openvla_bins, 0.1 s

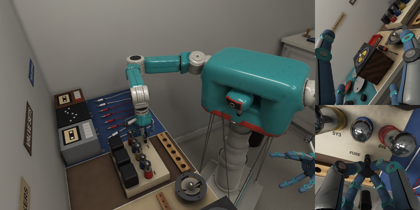R -61 131 963, 5 80 59, 6 -59 80, 17, tips 0 -15 122, 15 0 123, 0 15 123, -15 0 123. L 415 212 669, -99 17 -3, -11 -49 87, 126, tips 0 73 123, 73 0 123, 0 -73 123, -73 0 123. Base. Camera 783, -5 -81 -59

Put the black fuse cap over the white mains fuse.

128 131 130 128 128 128 4 128 128 128 128 128 128 128 128 128 128 128 128 128 128 128 128 128 128 255 128 128 128 128 128 128 128 128 128 128 128 128 128 128 128
